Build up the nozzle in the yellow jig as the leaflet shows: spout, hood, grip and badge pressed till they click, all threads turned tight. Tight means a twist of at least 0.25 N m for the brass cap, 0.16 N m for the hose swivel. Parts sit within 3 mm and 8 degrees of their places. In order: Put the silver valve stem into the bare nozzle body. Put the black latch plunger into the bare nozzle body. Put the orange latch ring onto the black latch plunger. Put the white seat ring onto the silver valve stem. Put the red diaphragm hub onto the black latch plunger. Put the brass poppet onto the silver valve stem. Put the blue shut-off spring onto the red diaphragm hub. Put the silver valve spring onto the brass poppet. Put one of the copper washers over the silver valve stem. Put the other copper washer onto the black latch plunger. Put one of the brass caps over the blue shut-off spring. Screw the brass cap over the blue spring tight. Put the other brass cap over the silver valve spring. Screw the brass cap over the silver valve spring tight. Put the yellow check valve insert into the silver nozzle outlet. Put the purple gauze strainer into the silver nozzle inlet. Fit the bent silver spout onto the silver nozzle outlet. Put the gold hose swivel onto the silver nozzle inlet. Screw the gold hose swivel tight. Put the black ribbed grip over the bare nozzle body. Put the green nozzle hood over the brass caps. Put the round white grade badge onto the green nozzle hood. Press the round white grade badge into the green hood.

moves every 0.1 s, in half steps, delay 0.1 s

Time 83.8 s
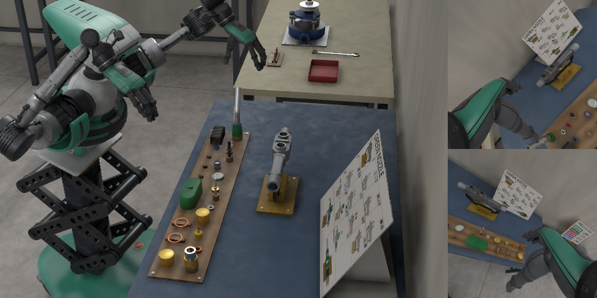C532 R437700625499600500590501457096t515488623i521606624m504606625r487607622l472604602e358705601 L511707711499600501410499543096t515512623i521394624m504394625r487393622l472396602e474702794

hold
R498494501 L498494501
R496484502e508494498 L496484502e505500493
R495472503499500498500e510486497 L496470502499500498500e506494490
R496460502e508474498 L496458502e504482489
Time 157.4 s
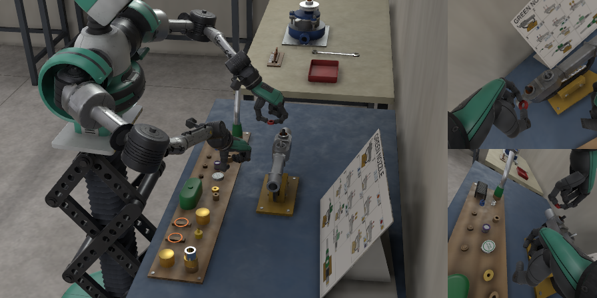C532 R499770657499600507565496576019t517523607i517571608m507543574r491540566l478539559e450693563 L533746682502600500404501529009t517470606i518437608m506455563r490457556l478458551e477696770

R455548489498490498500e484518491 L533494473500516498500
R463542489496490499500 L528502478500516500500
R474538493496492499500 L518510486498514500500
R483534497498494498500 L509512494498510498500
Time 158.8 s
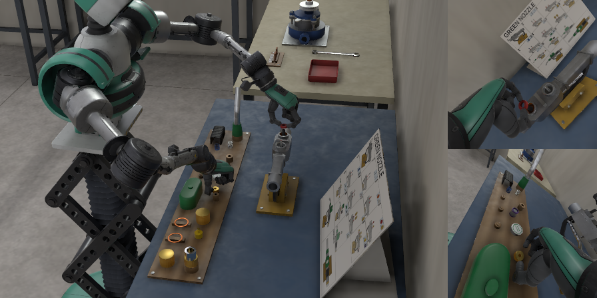C532 R487787654502600503556496583019t517523607i517571608m507543574r491540566l478539559e444701561 L541746675503600499411503545009t517470606i518437608m506455563r490457556l478458551e481697764

R498506498500498500500 L498502498503500504500
R496510499 L498502498505500503500
R496510499498498502500 L498504498507500503500
R498512500 L500506500
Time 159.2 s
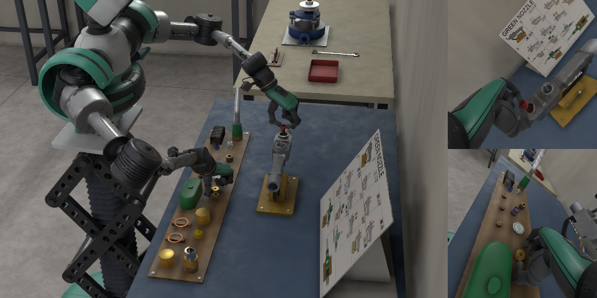C532 R486788653501600503555496583019t517523607i517571608m507543574r491540566l478539559e444702561 L541747675501600502410500545009t517470606i518437608m506455563r490457556l478458551e482697763

R500510500500500500500 L500510500
R500508498 L500512502
L498512500
L500510500
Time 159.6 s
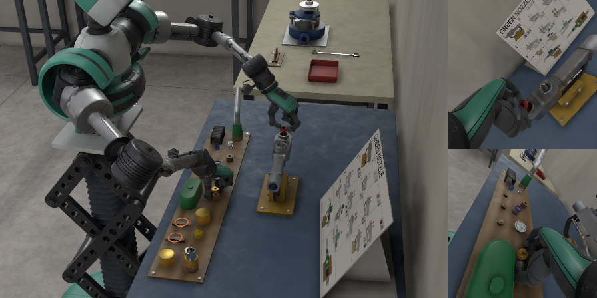C532 R486790653501600503555497583019t517523606i517571608m507543574r491540566l478539559e445702562 L541749675500600503411499545009t517470606i518437608m506455563r490457556l478458551e483698762

Ri499500499 L500512500
L500512500
Rt499499500 L500510500
L500508498
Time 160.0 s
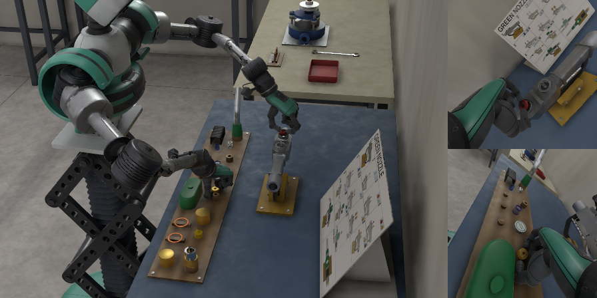C532 R486790653501600503555497583019t517524606i517571607m507543574r491540566l478539559e445702562 L541751675500600503411499545009t517470606i518437608m506455563r490457556l478458551e482699762

L500508498
hold
L500502500
hold
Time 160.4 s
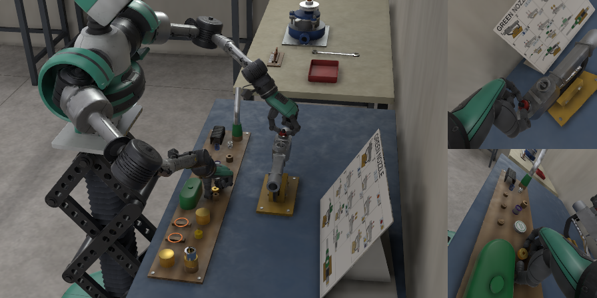C532 R486790653501600503555497583019t517523606i517571607m507543574r491540566l478539559e445702562 L541752675500600503411499545009t518470606i518437608m506455563r490457556l478458551e482699762

Rt500498501
Rt500501501i500498501 Lt499498499
Rt501504500i501495500 Lt499499499i500502499
Lt500501500i500499500
Rt501504500i501495500 Lt500501500
Ri500495500 Lt500502500i500498500
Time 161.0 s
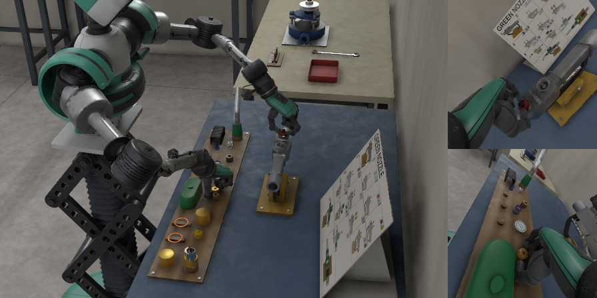C532 R486790653501600503555497583014t517526606i518567607m507543574r491540566l478539559e445702562 L541752675500600503411499545010t517471607i518437607m506455563r490457556l478458551e482700762

Rt500502500i500495500 Lt500503500i500497500
Rt500502500i500495500 Lt500506501i499493501m500500501r500500501l500500501
Rt500499500i500499500 Lt500506500i499491501m500501505r500500503l501502503
Rt500502499i500498498m500500499r499500499l501500499 Lt499505501i498492501m500502507r500501504l501503504
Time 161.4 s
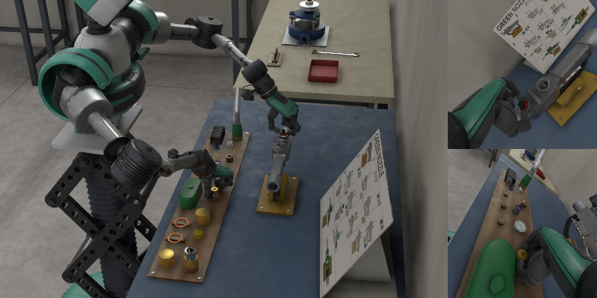C532 R486790653501600503555497583011t517527606i518563608m507543574r491540566l478539559e445702562 L541752675500600503411499545014t517474607i518434607m506455563r490457556l478458551e482700762

Rt500503499i501497498m500500497r500500497l501500497 Lt500501499i499496500m500502508r500502507l500501504
R500498500t500504499 L500496500i500501499m500500506r500501504l500500502
R502482500500502500500t500504499i501495499m500500497r500500497 L500482500502500500500t500499499m500499504r499499503l500500502
R508462500500506500500m500500497r500500497l501500498 L498466502504500499500i500502500r500500502e506480501
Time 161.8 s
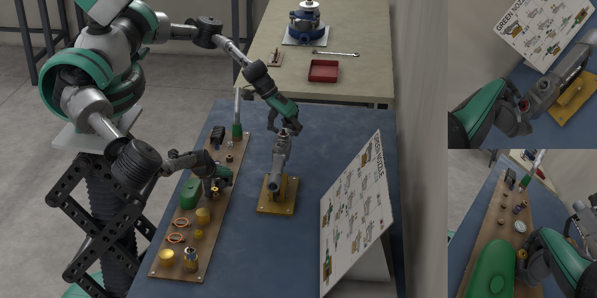C532 R486790653501600503555497583009t517529606i518563607m507543572r490540563l479539557e445702562 L541753675500600503411499545020t517478607i517427608m506458572r490459563l478460556e482700762

R524440497500510500500m500500497l501501498 L488456511511498496500r500500502l500500502
R540426494500514500500m500500497r500500497l500501498 L476456521518494490500m500500501
R561412491500516500500i501494497m500500497r500500497l500500498e518448498 L455478538524494489500r500501501l501500502
R576404494500518500500e526442505 L435506552528494488500r500501501
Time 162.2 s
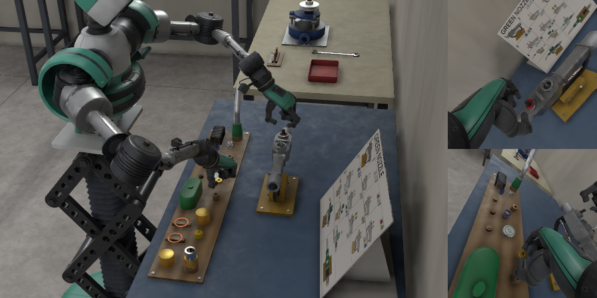C532 R492777652501600503562497579009t518530607i518563608m507543568r491540560l479540554e446695560 L538744678505599512409499542019t517477606i517429608m506457574r490459565l478460558e482695764

R588402500500520500500m500500497r499501498l500500498e529446512 L421532564526494488500
R589408504500520500500e531456520 L414548565522494489500r500500501
R588418508500520500500e534462527 L410558566519496492500l500500501
R584430511500520500500m500501498r500501499l500501499 L411562564517496494500
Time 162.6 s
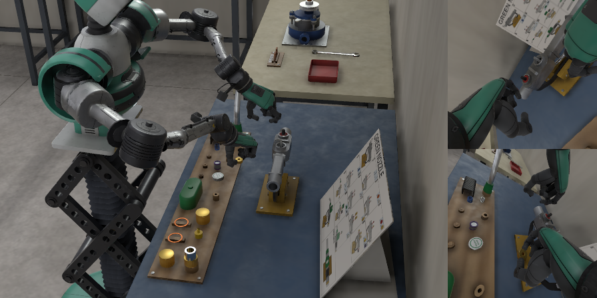C532 R508760652502600503571497571009t518530607i518563608m507544565r490541558l479540552e450687562 L524749690511595528408500539019t517477606i517429608m506457574r490460566l479461559e477695770

R580440512500520500500 L416564559515496495500
R574452513500518498500 L420564556513496495500
R566464515500518498500m500501499r500501499l500501499 L427562552511498496500
R559476516500518500500 L434558547509498496500
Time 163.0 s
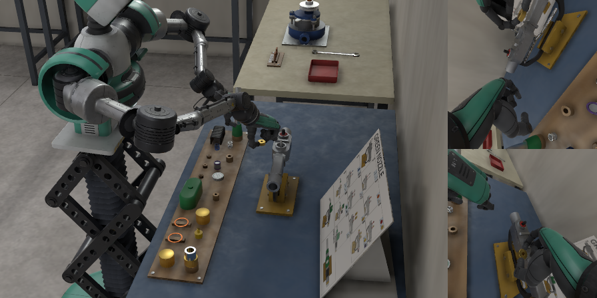C532 R527747654502600502581497559009t518530607i518563608m507544563r490541557l478541551e459681571 L505763705515591539407500536019t517477606i517429608m506457574r490459566l479461560e466699779

R550486516500518500500 L441552541508498498500
R542498514500518498500e522496534 L448550535508498498500
R528508508500514498500 L457546529506498499500
R515512505500512498500 L464542524506498499500
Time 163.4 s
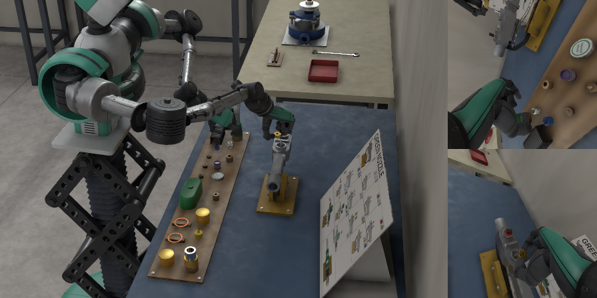C532 R537745657502600502588497548009t518530607i518563608m507545562r490542556l478542551e464681578 L493774713517588544406500535019t517477606i517429608m506457574r490459566l479461560e461702782

R505510503 L472536520506500499500e496508499
L478532513504500497500
L489524508
L495520503
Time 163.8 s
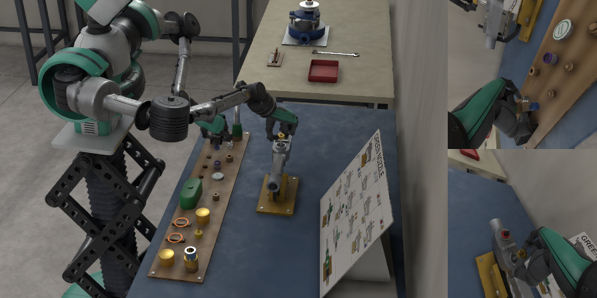C532 R538746658502600502589497545009t518530607i518563608m507545562r490542556l478542551e464682580 L488781717518587546406501535019t517477606i517429608m506457574r490459566l479461560e460703781

L498512500
hold
L500500500502500500500
hold
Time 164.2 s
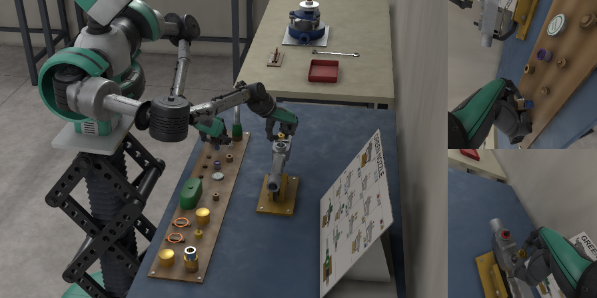C532 R538746658503600502589497545009t518530607i518563608m507545562r490542556l478542551e464682579 L487784717518587546406501535019t517477606i517429608m506457574r490459566l479461560e460705781

hold
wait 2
R500500498 L500502500
R500502498498500498500 L500506502500498500500
R500504498497500496500 L503508504
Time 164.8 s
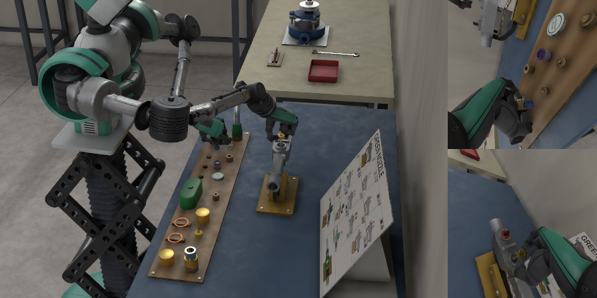C532 R538746658503600502589497545009t518530607i518563608m507545562r490542556l478542551e464682579 L488784717518586547406501535019t517477606i517429608m506457574r490459566l479461560e460705781

R500506500 L503510504
R500508500 L500510502
R500508500 L500512500
R500508500 L500512500
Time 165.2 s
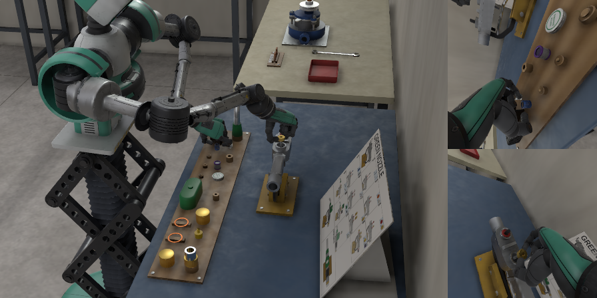C532 R538748658504600500589496545009t518530607i518563608m507545562r490542556l478542551e464682579 L488786718518586547406501534019t517477606i517429608m506457574r490459566l479461560e460706780

R500510500 L500510500
R500510500 L500506498498500500500
R500510500
R500510500 L500500500
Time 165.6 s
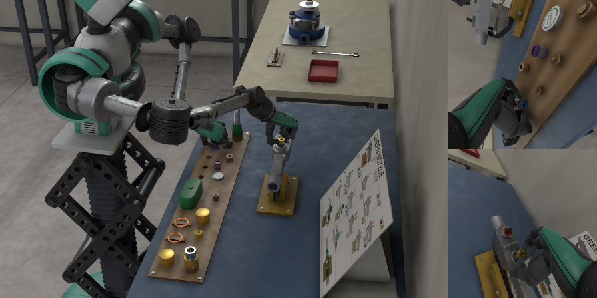C532 R538750658504600500589496545009t518530607i518563608m507545562r490542556l478542551e464684580 L488788718518587547406501534019t517477606i517429608m506457574r490459566l479461560e461706780

R500510500
R500510500
R500508500
R498506498
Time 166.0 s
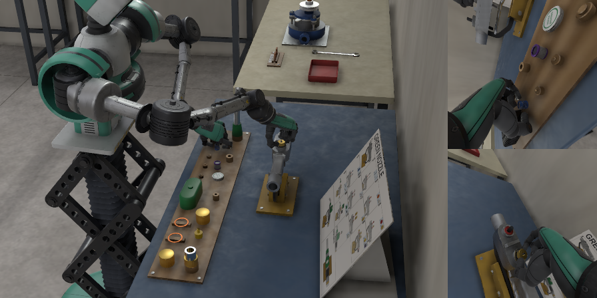C532 R538752658504600500589496545009t518530607i518563608m507545562r490542556l478542551e464685580 L488788718518587547406501534019t517477606i517429608m506457574r490459566l479461560e460706780

hold
R500502500
R500502500
L500500500
Rt500501499i500497499 Lt501495500i501505500
Rt500501500i500499500
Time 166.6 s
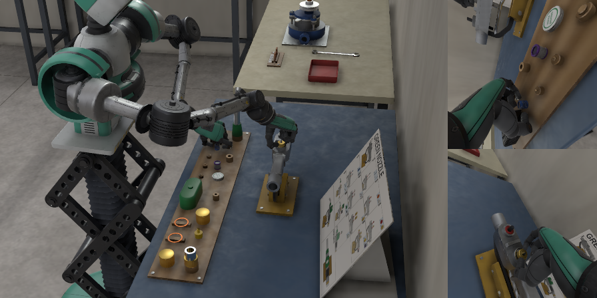C532 R538752658504600500589496545009t518530606i518563608m507545562r490542556l478542551e464685580 L488788718518587547406501534019t517477606i517429608m506457574r490459566l479461560e460706780

Rt500499500i500501500 Li501505500
Rt500498500i500502500 Lt500498500i500505500
Rt500497501i500502500 Lt500499500i500505500
Rt500496501i500503500 Lt500499500i500505500
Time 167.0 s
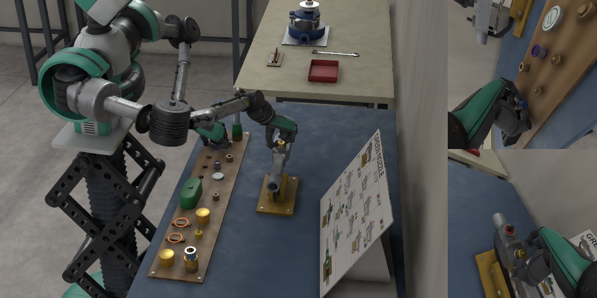C532 R538752658504600501589496545011t518529606i518565608m507545562r490542556l478542551e464685580 L488788718518587547406501534011t517472606i518436608m506457574r490459566l479461560e460706780

Rt499491501i499509500m500499504r500499502l500499501 Lt500497500i501505500
Rt497487501i498514499m500499506r500498506l501498505 Lt500496500i501505500
Rt496486501i498511499l500498504 Lt500496500i501505500
Rt499494499i499504499m500500506l501498504 Lt500500499i500501499
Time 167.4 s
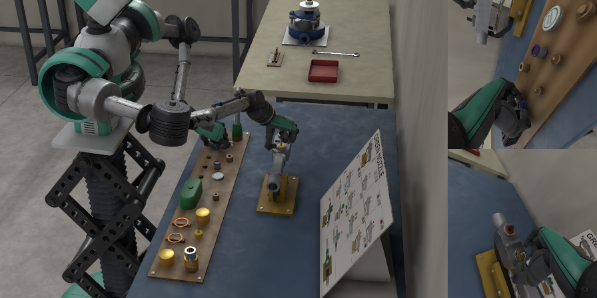C532 R538753658504600500589496545026t516518607i517575608m507544567r490540560l478540553e464685580 L488788718518587547406501534006t517470607i518441608m506457574r490459566l479461560e460706780

Rt501501499i500499500m499500506r500500502l500499504 Lt500498498i500503497m500500498r500500498l500500498
Rr500500502 Lt501497498m500500497r500500497
Rm500499503r500500502 Lt501496499i501504499m500500497l501500497
Rr500500502l501500502 Li501504499m500500497r500500497
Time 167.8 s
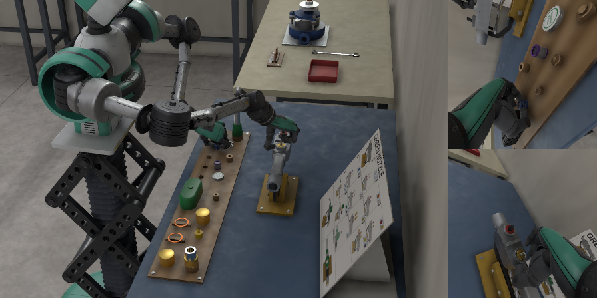C532 R538753658504600500589496545028t516517607i516576607m506544573r490540563l478539558e464685580 L488788718518587547406501534005t518469606i518441607m506457572r490459564l478461558e460706780

R500490500m500500501r500500502 L502492498500502500500t500498499m500500497r500500497l501499498
R500474500500502500500r500500502 L504474497500508500500m500500497l500500498
R490460492502508500500 L514454489500514500500m500500497r500500497l500500498
R471458478506516501500e480478463 L532440477500522500500
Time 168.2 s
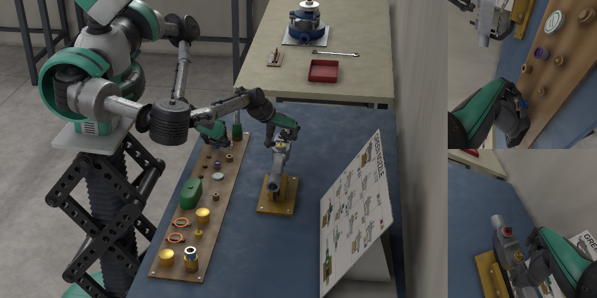C532 R537748657504600501590496543028t516517606i516576607m506544574r490540566l479539560e464683579 L489783717520587546408501539004t518468606i519441608m506456568r490460561l479460555e460704782

R451466459511524502500e466482444 L549428461500528500500m500500497r500499497l500499498
R428488438511526504500e448498429 L565420448500530500500
R414508424511526504500e429510417 L573416440500528500500
R408524421511524504500e419514419 L578416434500528500500
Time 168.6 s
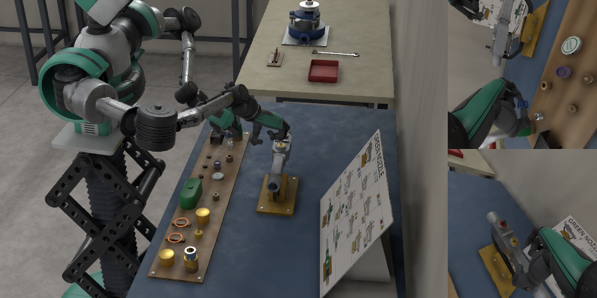C532 R526744648504600507596495528028t516517606i516576607m506544574r490540566l479539560e457681569 L500770709527587541416501554004t518468606i519441608m506456565r490459558l479459553e461699783

R408538421509522504500e412518424 L580420434500528500500m500499499r499499499l500499499
R408544423509520504500e409520435 L580424434500528498500
R408548423507518505500 L579430438500526498500
R409548425507516503500 L575440441498524500500e540478469
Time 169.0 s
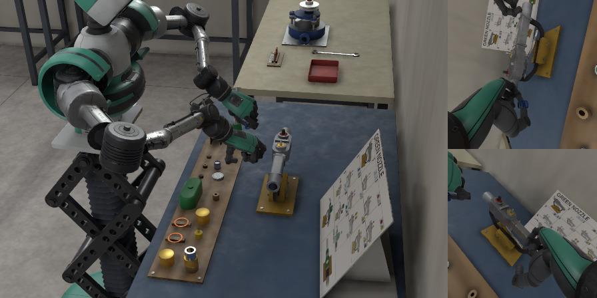C532 R507752633504599513599495512028t516517606i516576607m506544574r490540566l479539560e439685554 L517754695535587536428501570005t518468606i519441608m506456564r490458557l478458552e469694778

R411550425507516503500 L572448444498524500500
R411550425507516503500 L567458449498524498500
R411552427507516503500 L560468455500522498500
R414550432507514503500 L553478460500520498500
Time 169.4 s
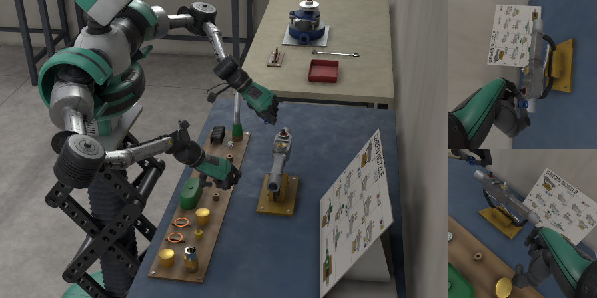C532 R486763615504598519600496499028t516517606i516576607m506544574r490540566l479539560e410687543 L533743682541587528443501582005t518468606i519441608m506455564r490458557l478458552e479690770

R419550437505514503500 L546488466500520500500
R426546442505512503500 L540498475498520500500
R432542449504512501500 L529508484498516498500
R439538454504510501500 L516514490498512498500
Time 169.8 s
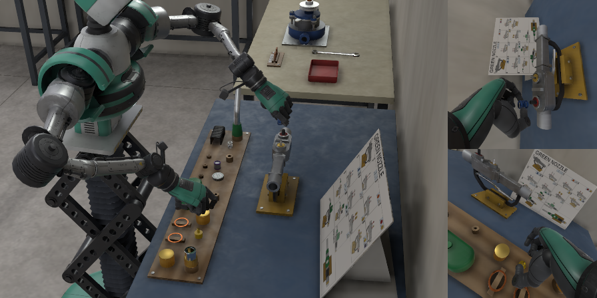C532 R472771605505598522600497491028t516517606i516576607m506544574r490540566l479539560e395685542 L541742676544587523453501588005t518468606i519441608m506455564r490458557l478458552e482690767

R447536460504510501500 L505514497500508500500
R456534466504510501500 L502508500
R464530473504508501500
R473530479502508502500
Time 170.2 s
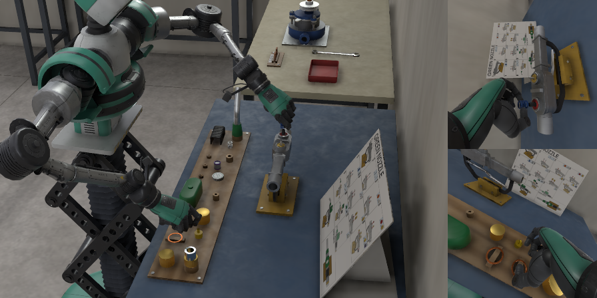C532 R462778597506597524599498483028t516517606i516576607m506544574r490540566l479539560e385681544 L543745675545587520457501590005t518468606i519441608m506455564r490458557l478458552e482691766

R483526487502506502500
R491522494
R498516498
hold
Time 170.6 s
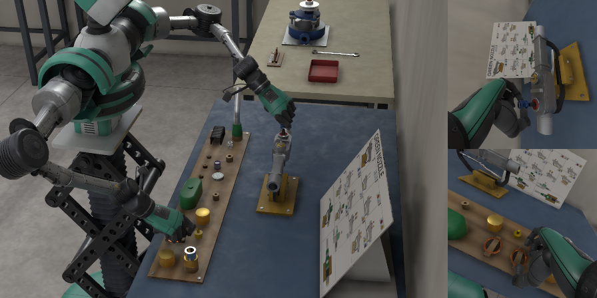C532 R459784595506596526598499480028t516517606i516576607m506544574r490540566l479539560e384681544 L543745675545587520457501590005t518468606i519441608m506455564r490458557l478458552e482691766

hold
hold
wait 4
L500502500
L500504502
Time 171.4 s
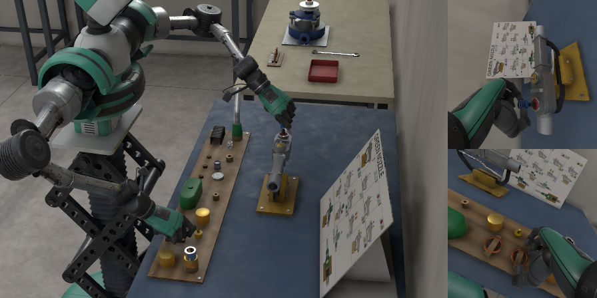C532 R459784595506596526598499480028t516517606i516576607m506544574r490540566l479539560e385682544 L543745675545587520457501590005t518468606i519441608m506455564r490458557l478458552e482691766

L500508502
L502508502
L502510500
L500510500
